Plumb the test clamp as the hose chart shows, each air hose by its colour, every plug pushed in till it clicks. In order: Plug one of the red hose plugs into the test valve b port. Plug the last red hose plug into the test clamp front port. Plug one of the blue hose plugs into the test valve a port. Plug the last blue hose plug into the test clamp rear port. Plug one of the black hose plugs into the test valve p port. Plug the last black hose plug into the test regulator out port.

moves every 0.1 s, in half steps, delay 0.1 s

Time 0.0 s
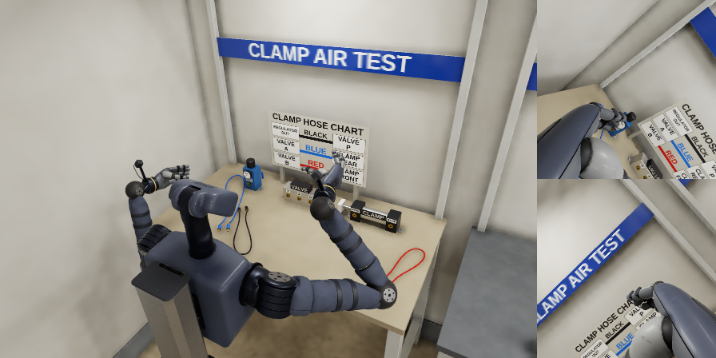C533 R530671532462503592590480538096t515488623i521606624m504606625r487607622l472604602e566739449 L398712595598508518520482404096t515512623i521394624m504394625r487393622l472396602e362779532

hold
R500496500 L500496500
R500488500e500488500 L500488500e500488500
R500476500e499476498 L500476500e501476498
R499466498e499466498 L500466500e501464498
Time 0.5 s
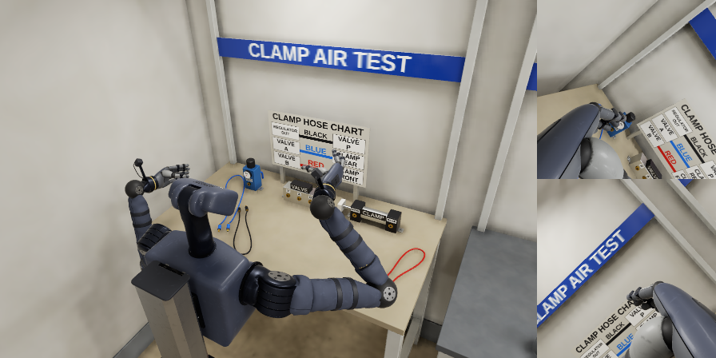C533 R530669533462503592590480538096t515488623i521606624m504606625r487607622l472604602e566737449 L398710596598508518520482404096t515512623i521394624m504394625r487393622l472396602e362778533

R499456498e501458502 L499456498e499458502
R500446500e502448506 L499448498e494452508
R500452500e501452504 L500452500e495454506
R500460500e500460500 L501458502e499458502
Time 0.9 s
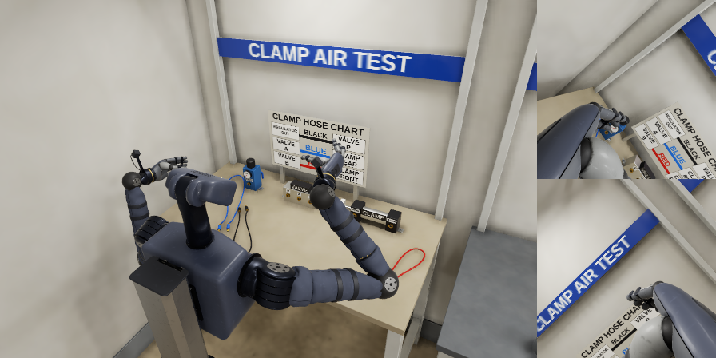C533 R530659532462503592590480538096t515488623i521606624m504606625r487607622l472604602e566728449 L398699595598508518520482404096t515512623i521394624m504394625r487393622l472396602e361768533

R500460500e500462500 L500460500e500460500
R500462500e500462500 L499460498e501462498
R500462500e500460500 L499460498e501460498
R500458500e500458500 L500460500e502460499
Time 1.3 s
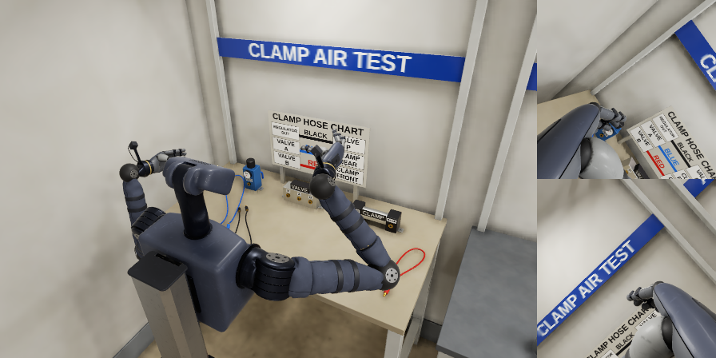C533 R530651533462503592590480538096t515488623i521606624m504606625r487607622l472604602e566719450 L398691595598508518520482404096t515512623i521394624m504394625r487393622l472396602e361759534

R500456500e500458500 L500458500e500458500
R499458498e500458500 L500458500e500458500
R499460498e499460498 L500460500e500460500
R500462500e499462498 L500462500e502462499
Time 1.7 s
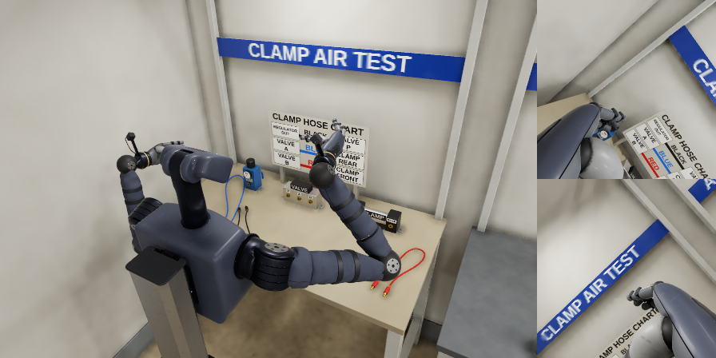C533 R530641532462503592590480538096t515488623i521606624m504606625r487607622l472604602e566710450 L398682595598508518520482404096t515512623i521394624m504394625r487393622l472396602e361750534

R500460500e500460500 L500460500e500460500
R500460500e500460500 L500460500e500460500
R500460500e500460500 L500458500e500460500
R500460500e499460498 L500460500e502460499
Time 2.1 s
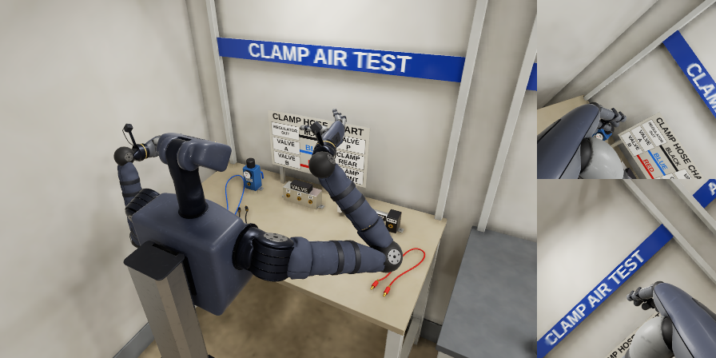C533 R530633533462503592590480538096t515488623i521606624m504606625r487607622l472604602e566701450 L398673595598508518520482404096t515512623i521394624m504394625r487393622l472396602e361742534

R500466500e499466496 L500466500e505464494
R500478500e498476492 L500478500e505474490
R499490498 L499490498
hold
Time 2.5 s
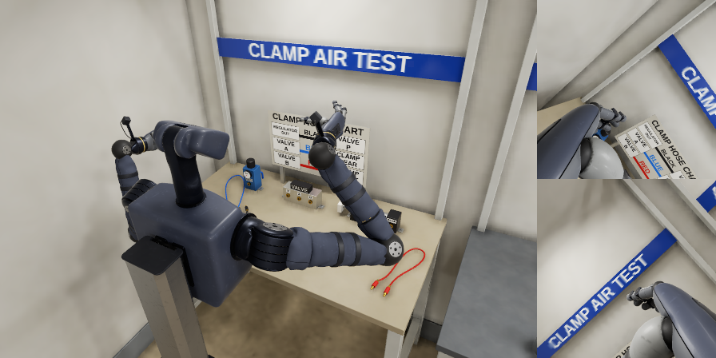C533 R530626533462503592590480538096t515488623i521606624m504606625r487607622l472604602e566694449 L398667595598508518520482404096t515512623i521394624m504394625r487393622l472396602e362734532

hold
R501498502 L501498502
hold
hold
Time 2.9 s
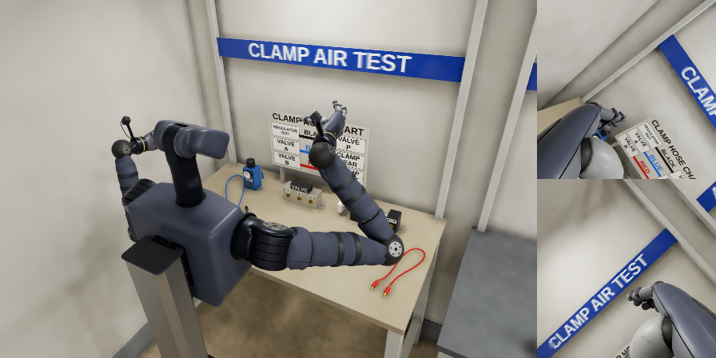C533 R530626533462503592590480538096t515488623i521606624m504606625r487607622l472604602e566694449 L398667596598508518520482404096t515512623i521394624m504394625r487393622l472396602e362734532

B501500496
B503500486
B507500473
R504500501 B510500462
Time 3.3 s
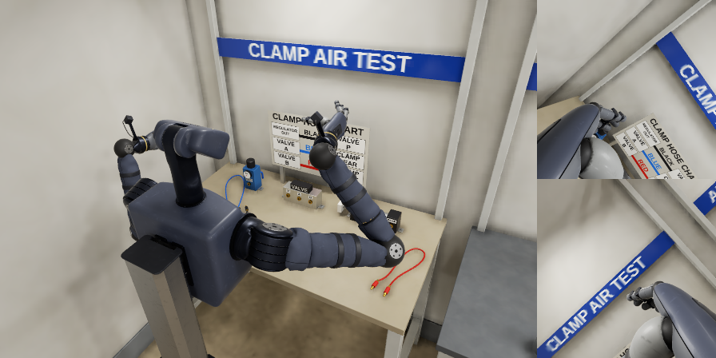C533 R532626530464503593591480535096t515488623i521606624m504606625r487607622l472604602e566694447 L402667597598508516517482403096t515512623i521394624m504394625r487393622l472396602e363734534

R508502500 L509500502 B512499452
B514499443
L504498499 B516499436
B517499430
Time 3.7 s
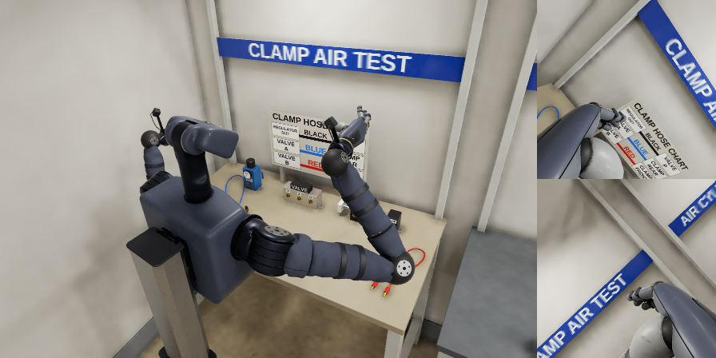C533 R548626519479503598596480521096t515488623i521606624m504606625r487607622l472604602e568694432 L430667604600508500502482402096t515512623i521394624m504394625r487393622l472396602e379734547

B518499425
B519499423
B520498422
R501500498 B520499423
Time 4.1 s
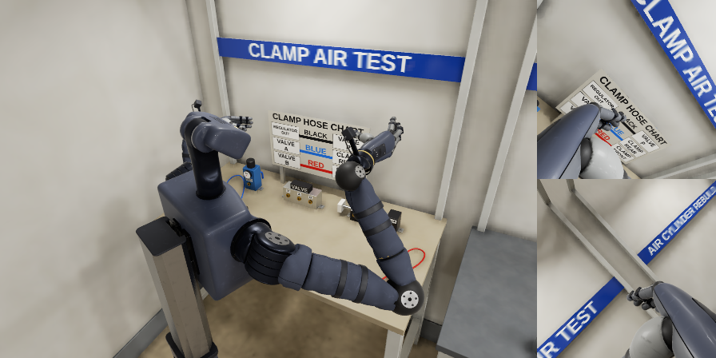C533 R566626497502503600598480499096t515488623i521606624m504606625r487607622l472604602e566694408 L470667607597508478480482404096t515512623i521394624m504394625r487393622l472396602e408734562

L501498498 B518499427
B517499432
B516499437
B514499446
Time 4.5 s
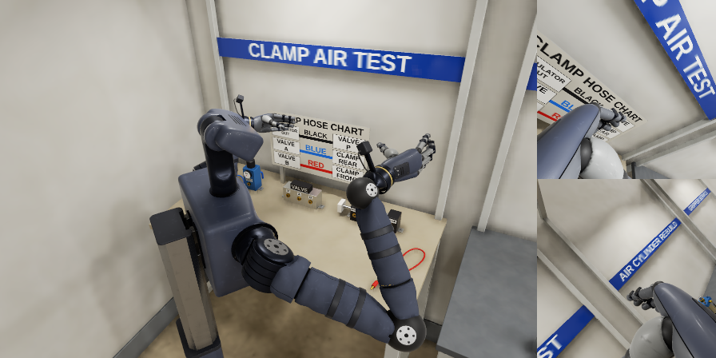C533 R579626472523503597595480478096t515488623i521606624m504606625r487607622l472604602e559694385 L510667601590508457459482411096t515512623i521394624m504394625r487393622l472396602e439734571

L498500501 B511499456
R499498502 L496500501 B508499467
B505499478
B503500489
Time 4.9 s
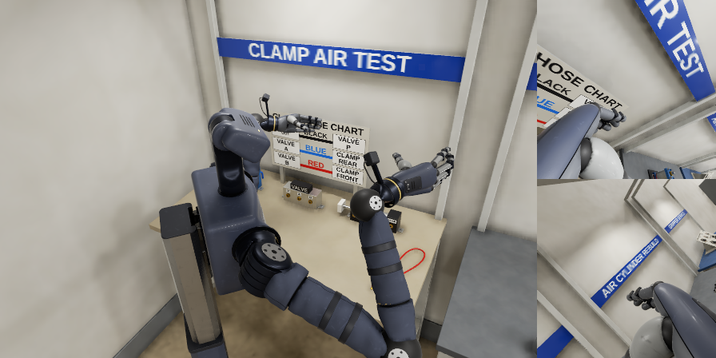C533 R584627457535503594592480466096t515488623i521606624m504606625r487607622l472604602e553694372 L531667594584508446448482416096t515512623i521394624m504394625r487393622l472396602e459734573

R495498504 L494500502
hold
L499500502
hold
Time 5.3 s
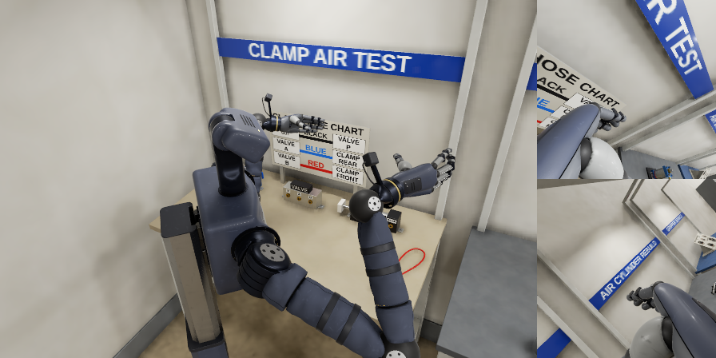C533 R584626457536503593591480465096t515488623i521606624m504606625r487607622l472604602e552693371 L532667593584508446448482417096t515512623i521394624m504394625r487393622l472396602e462734573

hold
hold
Lm500503500
Li498500500m500520498r500513502l500503502
Li496500500m500547483r501546492l502524507
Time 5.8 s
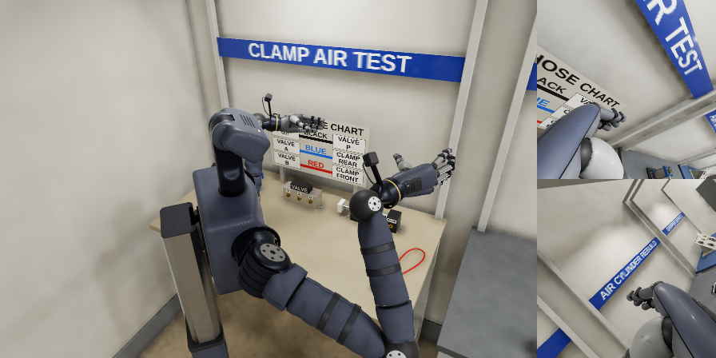C533 R584626457536503593591480465096t515488623i521606624m504606625r487607622l472604602e552693371 L532667593584508446448482417096t515512623i521394624m504396625r487393622l472396602e462734573

Li495500500m502556459r502561468l506556494
Lm502539454r502550450l507561465
Li498500500m502516467r501520456l504538454
Lr501504475l501510464
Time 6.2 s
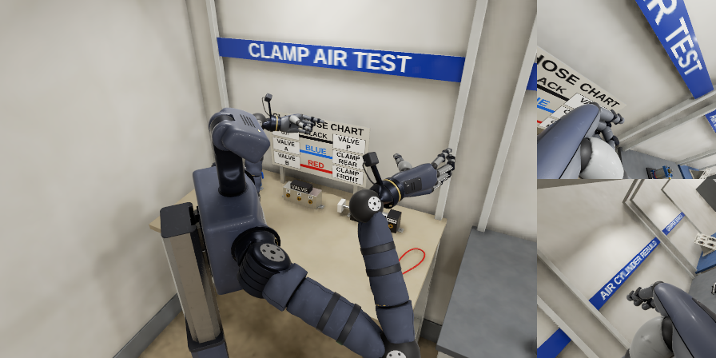C533 R584626457536503593591480465096t515488623i521606624m504606625r487607622l472604602e552693371 L532667593584508446448482417072t515512623i516396624m506455582r490459583l478460585e462734573

Ll500499488
Lt500499500i500502500m500500499r501501496l501499495
L507512489502506501500t500490501i500510501r500500498
L515530474506516506500t500487501i500512501r500500499
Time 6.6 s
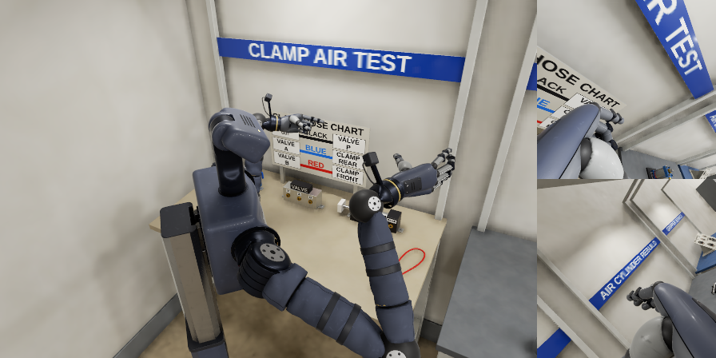C533 R584626457536503593591480465096t515488623i521606624m504606625r487607622l472604602e552693371 L532667593583508445447482417069t515511623i516397624m506457575r490460567l479461561e462734573

L525548459509524510500t500486499i499515494
L532562446514532510500t500488494i500514488
L538570438516536512500t500487486i501514483
L539574436518538511500t500489484i501511488
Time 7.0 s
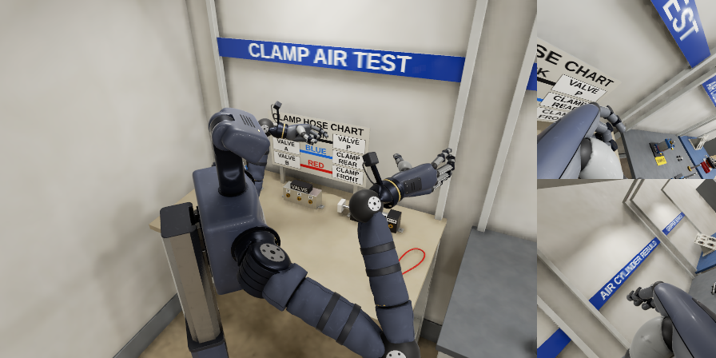C533 R584626457536503593591480465096t515488623i521606624m504606625r487607622l472604602e552693371 L537679583570519431433484428041t515493621i515417616m506457575r490460566l479461560e461736569

L539574436520540511500t501490488i501510494
L541574435520538511500t501488494i501509499
L541576435521538508500t501490498i500505500e511508488
L540576433521538506500t500497499i500504500e515506487
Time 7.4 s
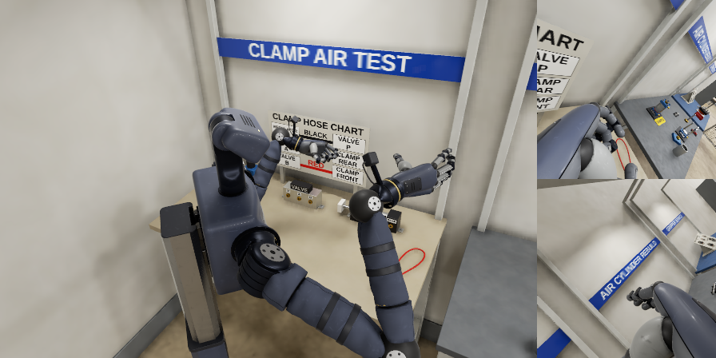C533 R584626457536503593591480465096t515488623i521606624m504606625r487607622l472604602e552693371 L546696568545535418415487448020t516479607i517430608m506457575r490460566l479461560e460738566

L540574433523538506500e516504491
L541576435524538503500t500501500
L540576433523536501500t501497500
L540576433521536502500t500500501i500501500
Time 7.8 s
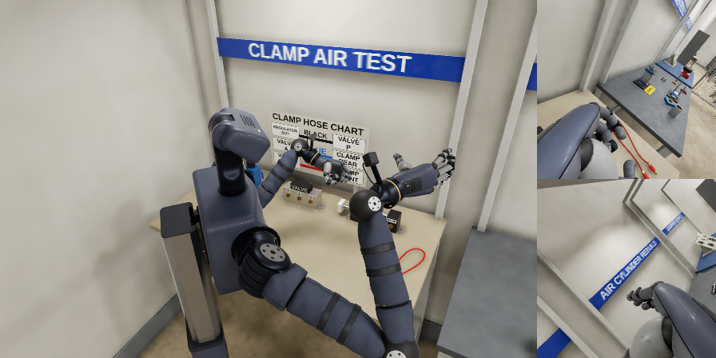C533 R584626457536503593591480465096t515488623i521606624m504606625r487607622l472604602e552693371 L554713553519550416404491473017t516477606i517432608m506457575r490460566l479461560e464740564

L540576433523536499500t500498500i500504499m500500499r500500499l500500499
L542576433522536497500t500501500i500501500r500500501
L542576433522536496500t500499500i500499500m500499500r500500501
L542574433524536495500t501499500m500500501
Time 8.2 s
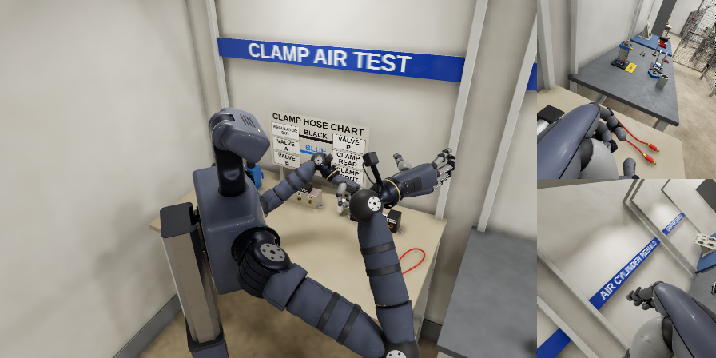C533 R584626457536503593591480465096t515488623i521606624m504606625r487607622l472604602e552693371 L562730539496563423400494500015t517475606i517434607m506457574r490460566l479461559e471739562

L542574431523536493500
L540576431520536492500t500499500r500500499
L540576431520536490500
L542576433521536487500
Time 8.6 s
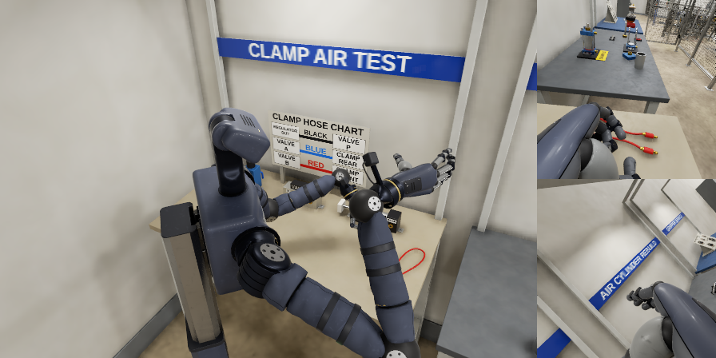C533 R584626457536503593591480465096t515488623i521606624m504606625r487607622l472604602e552693371 L570748524480575437404497527014t517474606i517432608m506457575r490460566l479461559e481739558

L542576431519536486500
L540576431518534484500
L538574434518534484500
L539570436516532485500e553480467
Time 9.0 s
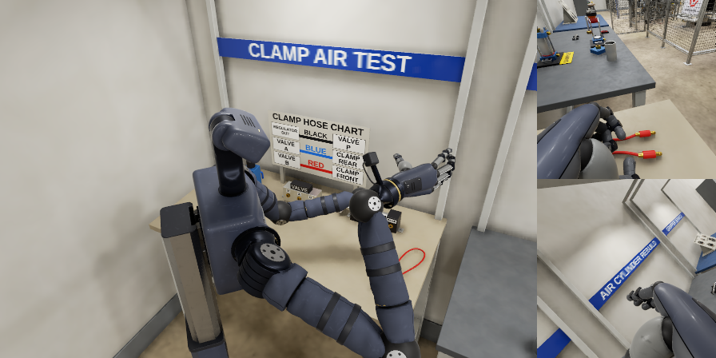C533 R584626457536503593591480465096t515488623i521606624m504606625r487607622l472604602e552693371 L579765510473586456415501553014t517474606i517432608m506457575r490460566l479461559e493737551

L532560446512526486500e544480474
L524544461509520489500
L512524478504512493500
L504508493
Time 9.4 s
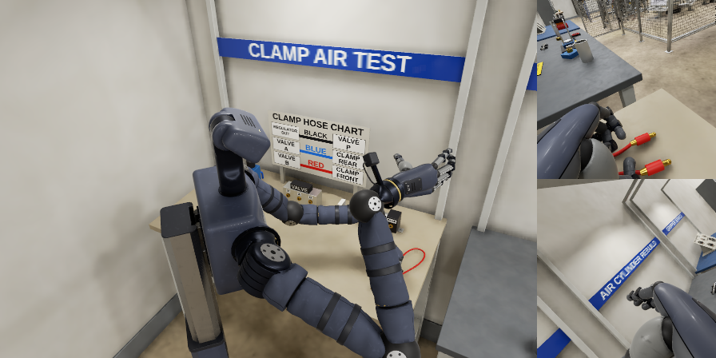C533 R584626457536503593591480465096t515488623i521606624m504606625r487607622l472604602e552693371 L585777500474591468427503568014t517474606i517432608m506457575r490460566l479461559e503733544

hold
hold
L504514480500498500500
L509528460
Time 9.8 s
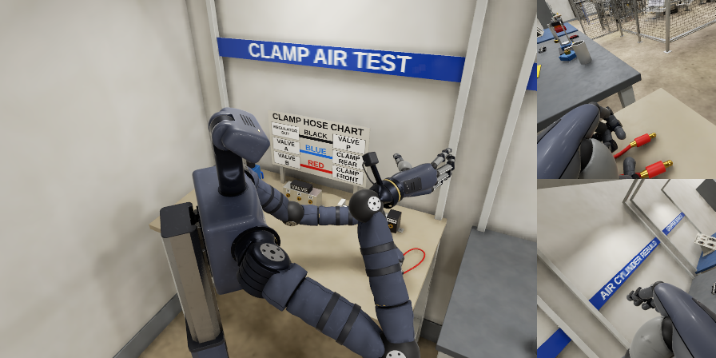C533 R584626457536503593591480465096t515488623i521606624m504606625r487607622l472604602e552693371 L586778500475591468427504568014t517474606i517432608m506457575r490460566l479461559e504733543

L508534452
L509532460
L503528476
L498522494
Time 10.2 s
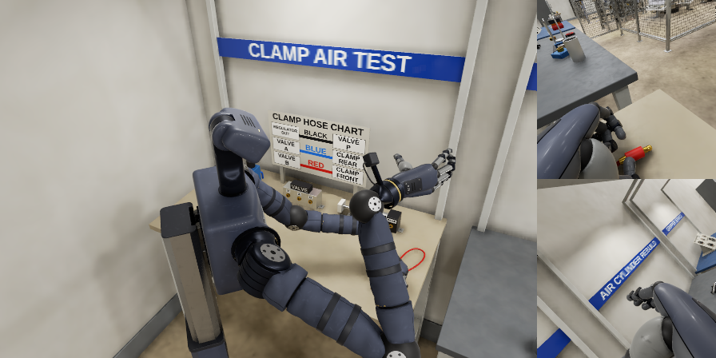C533 R584626456536503593591480465096t515488623i521606624m504606625r487607622l472604602e552693371 L588785490474591468427503568014t517474606i517432608m506457575r490460566l479461559e507733536

L495520504
L497516505
L499516502
L500516500
